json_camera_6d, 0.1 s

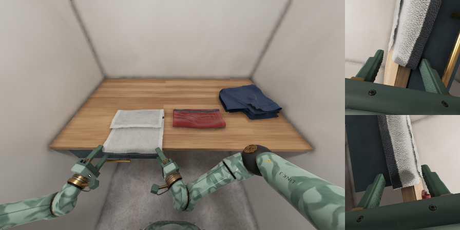R -67 194 562, -53 -54 65, 0 -77 -64, 66. L -338 181 559, 26 -62 74, 0 77 64, 66. Base. Head 0 46. Camera 1326, 0 -70 -72
{"right": {"position": [-0.067, 0.194, 0.562], "rotation": [-0.850, 0.333, -0.407, 0.004, -0.770, -0.638], "gripper": 0.066}, "left": {"position": [-0.338, 0.181, 0.559], "rotation": [0.965, 0.168, -0.203, 0.001, 0.768, 0.641], "gripper": 0.066}, "base": [0.000, 0.000, 0.000], "head": [0.000, 0.799]}

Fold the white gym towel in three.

{"right": {"position": [-0.071, 0.189, 0.566], "rotation": [-0.850, 0.333, -0.407, 0.003, -0.770, -0.638], "gripper": 0.066}, "left": {"position": [-0.337, 0.177, 0.561], "rotation": [0.965, 0.167, -0.204, 0.002, 0.768, 0.640], "gripper": 0.066}, "base": [0.000, 0.000, 0.000], "head": [0.000, 0.799]}
